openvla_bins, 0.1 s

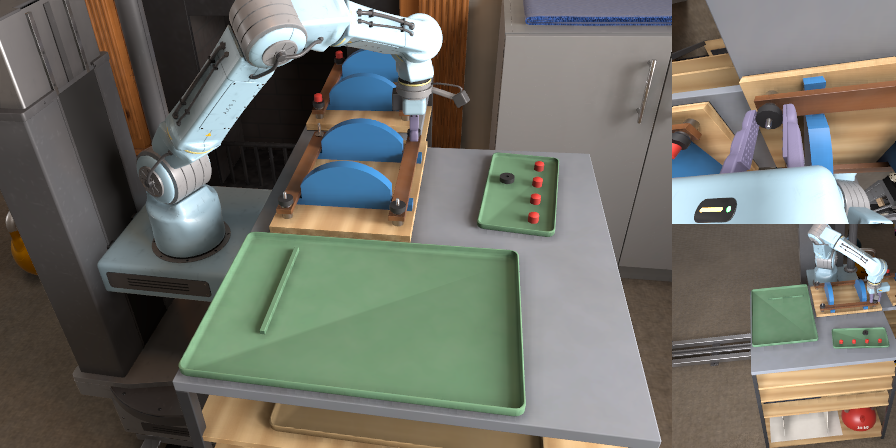R 159 -183 1266, 7 81 58, -12 59 -80, 28. Base. Camera 654, -6 -81 -58

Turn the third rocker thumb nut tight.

128 128 128 128 128 128 0 128 128 128
